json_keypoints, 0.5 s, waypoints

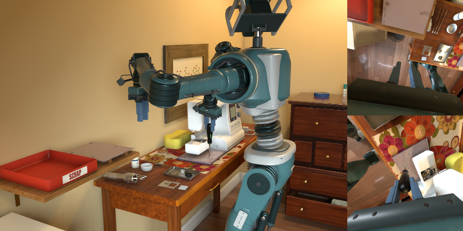R 309 -174 950, 11 -24 -96, 96 -21 17, 25. L 356 329 1098, 0 0 -100, -1 -100 0, 23. Base. Camera -393 1389 1382, 49 -85 -21, -87 -50 -2
{"right": {"points": [295.5, -145.0, 1065.6, 287.2, -168.8, 946.1, 330.8, -178.5, 953.6]}, "left": {"points": [356.1, 328.4, 1218.1, 356.4, 306.9, 1098.1, 356.6, 350.2, 1098.2]}, "base": [0.0, 0.0, 0.000]}

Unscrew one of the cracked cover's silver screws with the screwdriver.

{"right": {"points": [295.5, -145.5, 1068.0, 301.1, -169.3, 950.1, 318.2, -179.1, 954.6]}, "left": {"points": [356.3, 328.1, 1218.0, 356.5, 306.6, 1098.0, 356.8, 349.9, 1098.0]}}
